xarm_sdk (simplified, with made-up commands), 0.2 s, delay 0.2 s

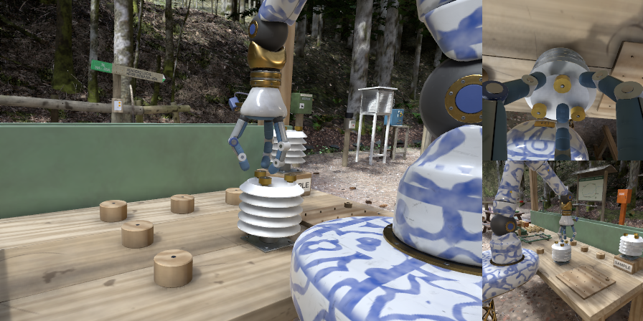R 424 7 151, 0 0 -100, -40 -92 0, 46, tips 0 -31 146, 27 16 147, -27 16 146. Camera -109 438 266, 80 -57 -16, -58 -82 4
arm.set_servo_cartesian([423.5, 6.9, 150.7, -180.0, -0.2, -23.6])
arm.set_gripper_position(278)
arm.move_thumb(0.0, -31.2, 146.5)
arm.move_index(27.0, 15.7, 146.7)
arm.move_middle(-27.0, 15.7, 146.5)

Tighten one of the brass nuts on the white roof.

arm.set_servo_cartesian([406.1, 6.9, 215.4, -179.9, -0.4, -11.9])
arm.set_gripper_position(355)
arm.move_thumb(0.0, -38.2, 146.3)
arm.move_index(32.5, 19.3, 146.6)
arm.move_middle(-32.5, 18.5, 146.4)
